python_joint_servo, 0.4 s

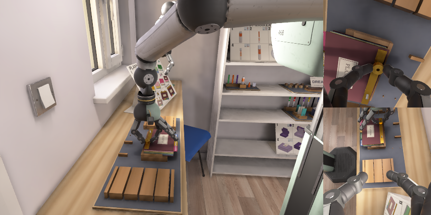R joints 102 62 -104 98 -62 32 133, 541 -245 263, 1 58 -82, 100 0 1, 31, tips 0 -25 145, 23 100 132, 0 24 147, -23 102 129. L joints 89 8 -113 73 -67 5 -11, 568 32 74, 0 0 -100, 98 20 0, 14, tips 0 18 144, 23 -100 131, 0 -14 146, -23 -100 131. Torso joints 859. Base. Camera 473 642 455, 7 -92 -38, -100 -7 0
right.servo_j([1.780, 1.078, -1.821, 1.709, -1.075, 0.564, 2.327])
right.gripper.move(0.031)
right.move_thumb(0.000, -0.025, 0.145)
right.move_index(0.023, 0.100, 0.132)
right.move_middle(0.000, 0.024, 0.147)
right.move_ring(-0.023, 0.102, 0.129)
left.servo_j([1.546, 0.132, -1.978, 1.280, -1.167, 0.087, -0.193])
left.gripper.move(0.014)
left.move_thumb(0.000, 0.018, 0.144)
left.move_index(0.023, -0.100, 0.131)
left.move_middle(0.000, -0.014, 0.146)
left.move_ring(-0.023, -0.100, 0.131)
torso.move(0.859)
base.move(0.000, 0.000, 0.000)

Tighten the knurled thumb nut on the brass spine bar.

right.move_index(0.023, 0.104, 0.128)
left.servo_j([1.647, 0.089, -2.161, 1.320, -1.014, 0.211, -0.950])
left.gripper.move(0.000)
left.move_thumb(0.000, 0.006, 0.139)
left.move_index(0.023, -0.094, 0.137)
left.move_middle(0.000, 0.005, 0.137)
left.move_ring(-0.023, -0.094, 0.136)
